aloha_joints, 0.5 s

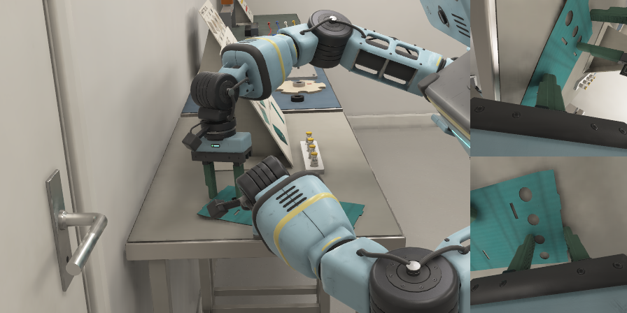R joints 149 17 -121 72 -57 78 -24, 610 -122 859, -6 3 -100, 93 -37 -6, 48. L joints 111 32 -75 99 106 -53 54, 531 -23 855, -2 -80 -61, -3 -60 80, 0. Torso joints 269. Base. Camera 550 1016 1341, 3 -94 -34, -100 -2 -4
[1.943, 0.558, -1.311, 1.722, 1.856, -0.918, 0.948, 0.00, 2.606, 0.294, -2.108, 1.255, -0.994, 1.362, -0.418, 0.44, 0.269, 0.000, 0.000, 0.000]

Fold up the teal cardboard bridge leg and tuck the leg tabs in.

[1.939, 0.552, -1.329, 1.716, 1.837, -0.920, 0.958, 0.00, 2.629, 0.335, -2.052, 1.232, -0.886, 1.429, -0.454, 0.42, 0.269, 0.000, 0.000, 0.000]
